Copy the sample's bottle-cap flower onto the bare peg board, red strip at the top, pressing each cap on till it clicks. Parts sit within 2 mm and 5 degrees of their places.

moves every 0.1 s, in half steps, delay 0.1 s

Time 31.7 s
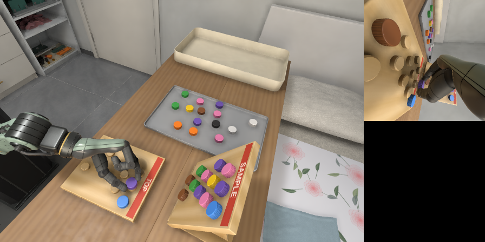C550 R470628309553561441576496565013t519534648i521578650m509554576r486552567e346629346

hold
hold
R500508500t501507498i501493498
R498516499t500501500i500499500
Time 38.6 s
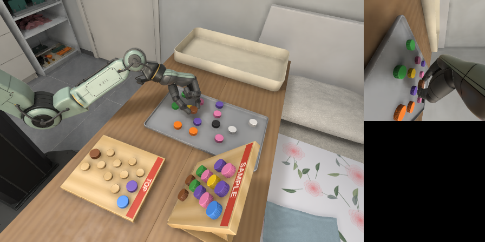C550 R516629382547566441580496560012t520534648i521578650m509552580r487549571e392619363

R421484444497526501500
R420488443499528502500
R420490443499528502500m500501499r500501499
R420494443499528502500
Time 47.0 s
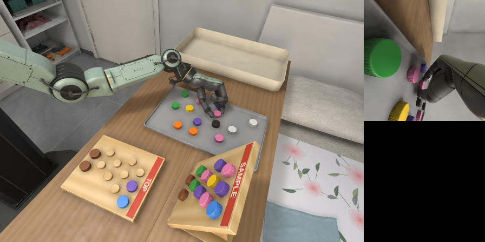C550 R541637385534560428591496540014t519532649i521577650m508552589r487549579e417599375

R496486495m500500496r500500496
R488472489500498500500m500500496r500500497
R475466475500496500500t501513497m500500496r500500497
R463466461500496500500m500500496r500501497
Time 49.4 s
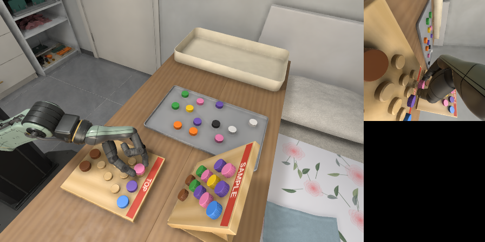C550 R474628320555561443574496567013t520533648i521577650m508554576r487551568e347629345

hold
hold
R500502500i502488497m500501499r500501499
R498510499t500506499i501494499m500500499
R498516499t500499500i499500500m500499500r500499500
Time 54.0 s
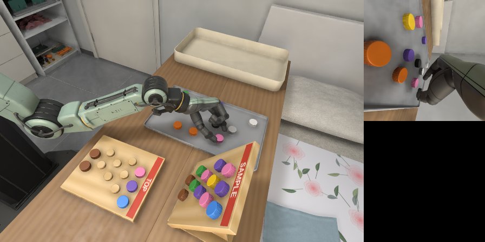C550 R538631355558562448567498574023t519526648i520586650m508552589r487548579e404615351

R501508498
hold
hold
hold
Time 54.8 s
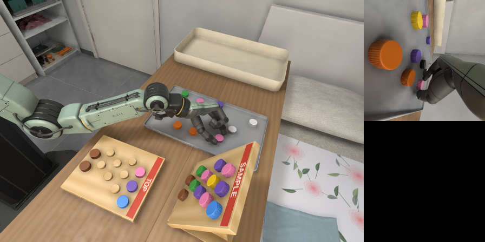C550 R539636355559562449567497574019t519529648i520583650m508552589r487548579e403615351

R500500500t500503500i501495500
Rt500501500i500496499
Rt501508498i501492498m500500497r500501497
Rt501514496i501488496m500500496r500500496
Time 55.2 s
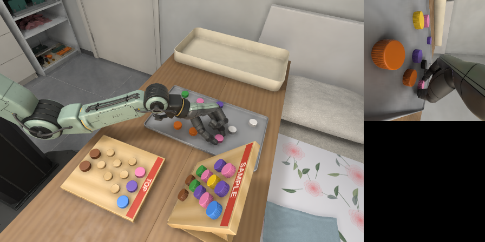C550 R539637355559562449567497574014t520532649i521578650m508552589r487548579e403615350

R498498499m500500496
R492486498t501514497i502486497m500500496r500500497
R481472496i502486497m500500496r500500497
R458464488m500500496r500500497
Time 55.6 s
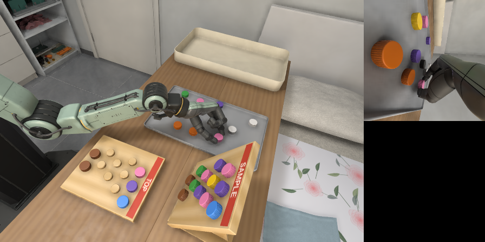C550 R538635355559562449567497574012t520534648i520578650m508552584r487548575e402615350

R435460482m500500496r500501497
R416466473m500500496r500501497
R407474466
R404480462m500501497r500501497
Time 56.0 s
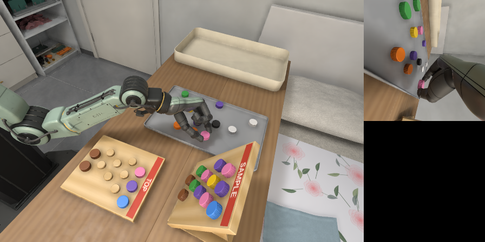C550 R522627350560562449567497575012t520534648i520578650m509553578r487550571e393620348

R404484458
R405490453
R407492450r500501499
R409494446
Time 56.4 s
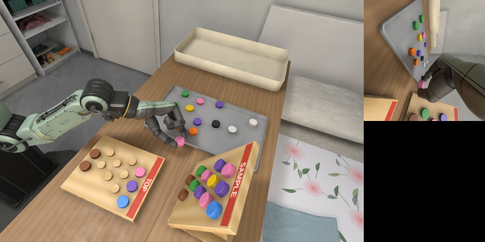C550 R500623341560562450566497575013t520534648i520578650m509554576r487550568e375626345

R411498443
R414502438
R416502434
R417506431
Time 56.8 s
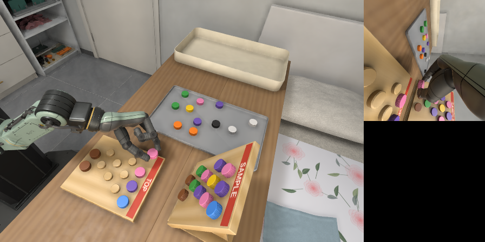C550 R481623328560562450566496575013t520534648i520578650m509554576r487551568e358629344

R420510430
R429514430
R438518435
R454518451
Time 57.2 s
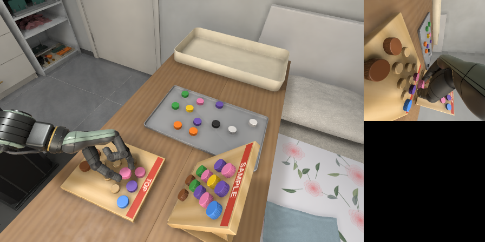C550 R465624315560562450566496575013t520534648i520578650m509554576r487551568e345629347

R474516469
R488516484
R497512494
hold
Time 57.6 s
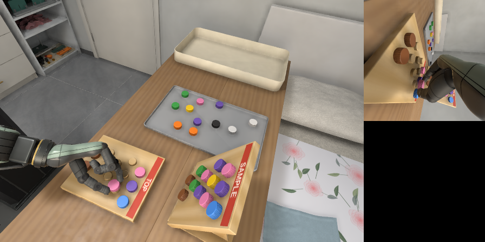C550 R458628307560562449567497575013t520534648i520578650m509554576r487551568e341629351

hold
hold
R498504499
R498508499
R498512499
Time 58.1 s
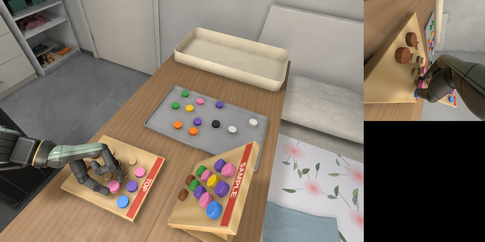C550 R458629307559562449567497574013t520534648i520578650m509554576r487551568e341629351

R498516499
hold
R500504500
hold
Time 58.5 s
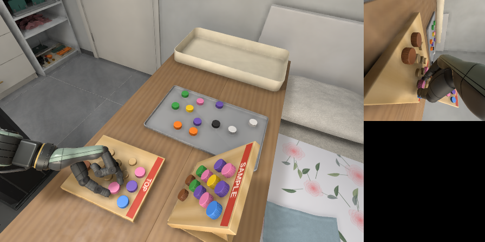C550 R458631307559562449567497574012t520534648i520578650m509554576r487551568e339629352

hold
R500504500t501510497i501490497
R500506500t500503499i500496499
Rt500499500i500501500
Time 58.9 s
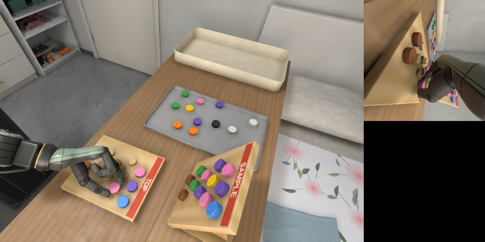C550 R458632307559562449567497574013t520534648i520578650m509554576r487551568e339629352

hold
R500500500t500499500
Rt500499500i500501500
Rt500497500i499503500
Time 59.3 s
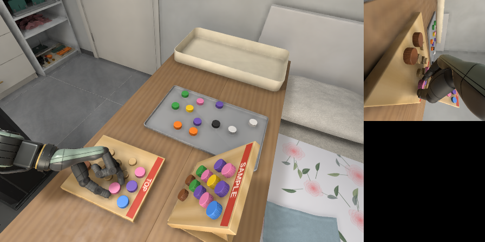C550 R458632307559562449567497574015t519532648i520580651m509554576r487551568e339628352

R500496500t500495500i499505499m500499504r500499503
R500486500495500504500t500496500m500498508r500498507
R498476499490500510500t500499500i500501500m500498509r500497508
R487476490485500514500m499500508r500499507
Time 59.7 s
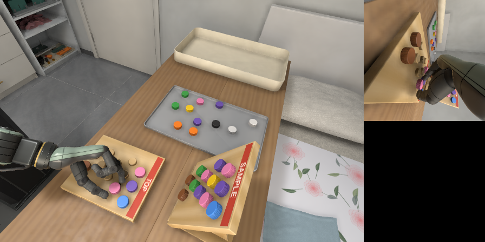C550 R458630307558562447567501574021t519528648i520585650m509552582r487549573e340629351

R475482479485500514500i500499500m499502504r500500505
R476492477491500508500m500500503r500500503
R484504484m500500502
R492518493m500500502r500500501
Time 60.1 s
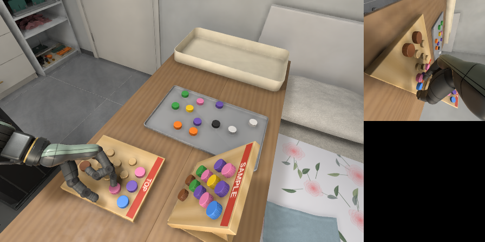C550 R453627303553562442566512574020t519528648i520584650m508552588r487548579e343629350

R498528499
R499522502
hold
R500520500
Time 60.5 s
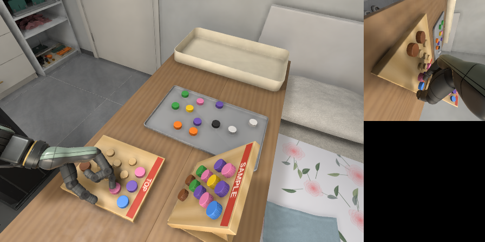C550 R453629302554561442567511574020t519528648i520584650m508552589r487549580e341629351

hold
R500516500t500498500i500502501
R500500500i500503501
R504484505
R524472532501500503500i500503500
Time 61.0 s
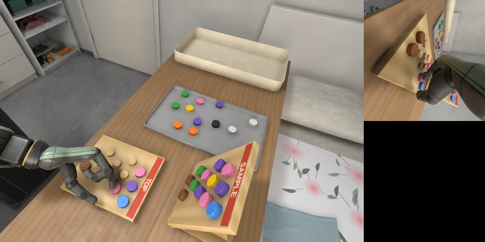C550 R453629302554561442567511574022t519527649i520584650m508552589r487549580e341629351

R541468562i499500499
R551476577503500499500
R557486583505500496500i500499500
R559494586
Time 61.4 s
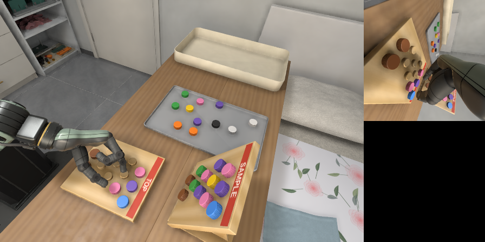C550 R460623314553562442567511573023t519527648i520586650m508552589r487549580e346629346

R558496588505498496500
R560496589505498496500
R560498589505498496500
R559502591505498496500
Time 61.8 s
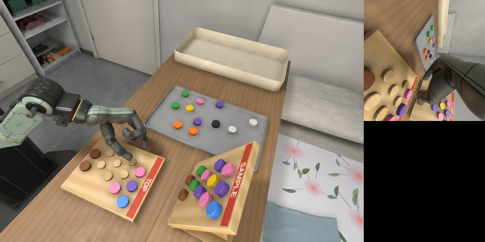C550 R474622333554562444567508573023t519527648i520586650m508552589r487549580e355629345

R560504589505498496500
R560504589505498496500
R560506589505498496500
R560508589505498496500
